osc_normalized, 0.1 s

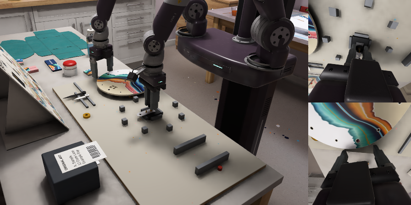R 403 -373 35, 1 0 -100, 96 30 1, 80. L 391 4 59, 0 0 -100, 1 100 0, 23. Base. Camera 862 685 562, -50 -70 -51, -83 56 3

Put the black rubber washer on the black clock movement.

[0.000, 0.000, 0.000, 0.000, 0.000, 0.000, -0.70, -0.002, 0.001, -0.015, 0.000, 0.000, 0.000, 0.59, 0.000, 0.000, 0.000]
